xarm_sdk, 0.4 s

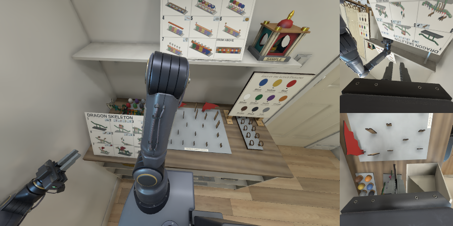R 64 -572 214, 2 -1 -100, -4 100 -1, 4. L 398 -231 270, -56 -82 14, 82 -57 -8, 18. Base. Head -86 49. Camera -22 -79 761, 5 -65 -76, -100 -7 0
right.set_servo_cartesian([64.2, -571.6, 214.2, -179.5, 1.0, -177.6])
right.set_gripper_position(28)
left.set_servo_cartesian([398.2, -230.8, 270.3, -30.5, 80.7, -155.0])
left.set_gripper_position(141)
base.move(0.0, 0.0, 0.0)
head.move(-85.9, 49.5)

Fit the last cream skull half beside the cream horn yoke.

right.set_servo_cartesian([153.3, -584.0, 226.5, -178.9, 2.2, -178.5])
right.set_gripper_position(0)
left.set_servo_cartesian([398.4, -230.8, 270.5, -30.4, 80.7, -155.0])
base.move(-0.1, 0.0, 0.0)
head.move(-85.8, 49.5)
